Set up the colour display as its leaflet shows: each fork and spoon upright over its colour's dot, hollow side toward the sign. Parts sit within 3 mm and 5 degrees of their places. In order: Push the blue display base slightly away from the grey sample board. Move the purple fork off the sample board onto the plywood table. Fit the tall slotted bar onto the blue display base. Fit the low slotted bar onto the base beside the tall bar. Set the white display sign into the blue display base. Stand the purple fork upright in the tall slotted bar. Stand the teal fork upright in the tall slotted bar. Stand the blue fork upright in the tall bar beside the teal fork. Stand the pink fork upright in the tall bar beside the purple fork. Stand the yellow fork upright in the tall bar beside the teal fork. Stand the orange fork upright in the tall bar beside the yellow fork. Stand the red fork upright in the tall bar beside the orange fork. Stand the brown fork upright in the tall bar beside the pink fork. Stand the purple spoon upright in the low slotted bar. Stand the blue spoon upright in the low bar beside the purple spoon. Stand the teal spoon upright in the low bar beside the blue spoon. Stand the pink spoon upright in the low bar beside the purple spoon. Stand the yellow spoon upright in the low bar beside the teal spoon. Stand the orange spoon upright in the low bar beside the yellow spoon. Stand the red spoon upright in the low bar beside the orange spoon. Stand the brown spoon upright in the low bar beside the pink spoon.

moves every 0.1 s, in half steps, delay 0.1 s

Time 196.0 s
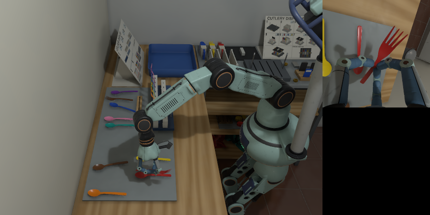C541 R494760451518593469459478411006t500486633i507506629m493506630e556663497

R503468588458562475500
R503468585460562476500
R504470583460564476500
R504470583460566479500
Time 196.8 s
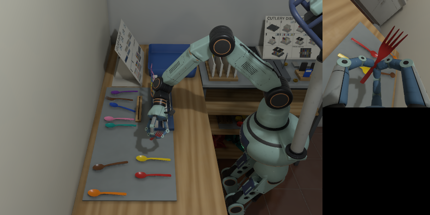C541 R494744486481552417404473505006t500486633i507506629m493506630e563647531

R504468589467570488500
R505470592469572493500
R506468596470574497500
R505468600473574502500
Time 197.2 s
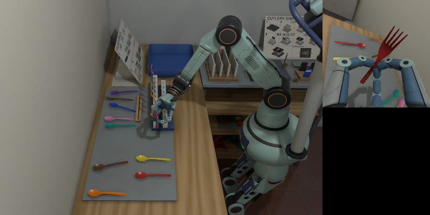C541 R494738504447537424416487552006t500486633i507506629m493506630e572640539

R504468605476572508500
R502474603482568511500
R500484591488558510500
R495500567493542507500
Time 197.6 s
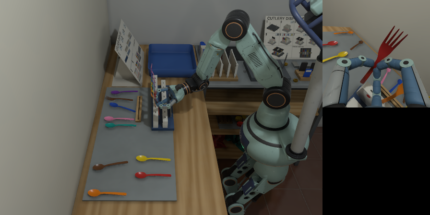C541 R495730530410521462461500592006t500486633i507506629m493506630e578635541

R489514541496528504500
R481524518499516501500
R477526504
R486516498
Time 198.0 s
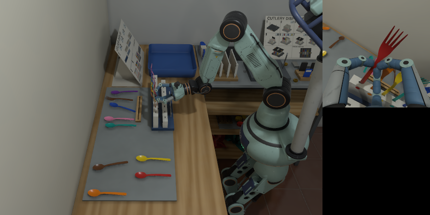C541 R493732541403517483483502599006t500486633i507506629m493506630e575638541

hold
R499500499
hold
hold
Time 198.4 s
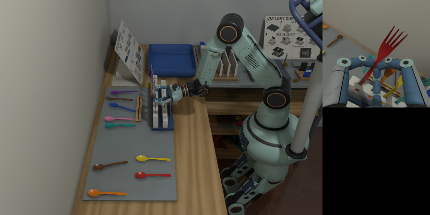C541 R491734541403517483483502599006t500486633i507506629m493506630e573640541

hold
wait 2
R503504500
R503506500
R500506500
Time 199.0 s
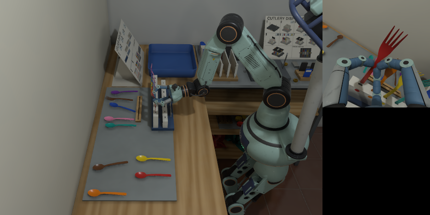C541 R491734541403517483483502599006t500486633i507506629m493506630e572640542

R500506500
R500506500
R500506500
R500504500
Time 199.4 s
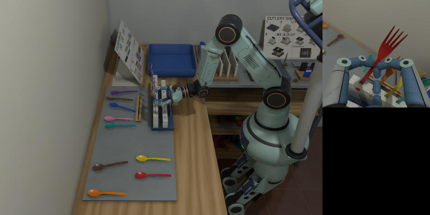C541 R492736541403517483483502599006t500486633i507506629m493506630e571641542

R500504500
R500504500
R500506500499500501500
R500510500
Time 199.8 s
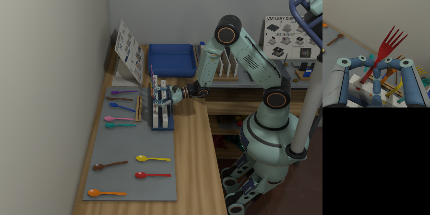C541 R492737541403517483483502599006t500486633i507506629m493506630e571642542

R500512500500498500500
R500510500
R501510501
R500512500499498501500
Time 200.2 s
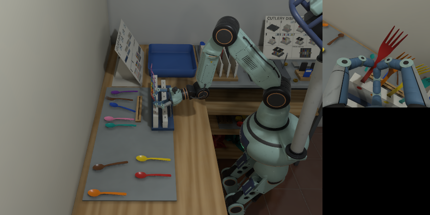C541 R492739541403517482483502598006t500486633i507506629m493506630e569644543

R500512500
R500512500
R500512500
R500512500
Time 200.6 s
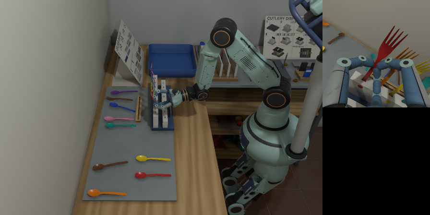C541 R492741541403516481482503598006t500486633i507506629m493506630e567646544

R500512500
R500510500
R500506500
R500504500
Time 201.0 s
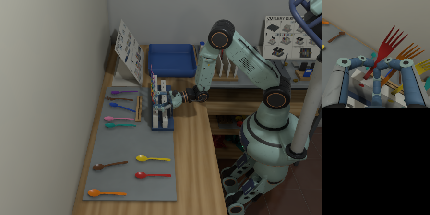C541 R492744541403516481482503598006t500486633i507506629m493506630e565648545

R500504500
hold
R500502500
hold
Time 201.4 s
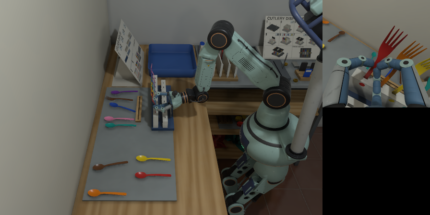C541 R492745541403516481482503598006t500486633i507506629m493506630e565649545

hold
Ri498497499m503496498
Rt500504497i499497499m502497498
Rt500501498i503500501m497499500
Rt500497500i507502503m493502502
Rt500497500i508502503m493502502
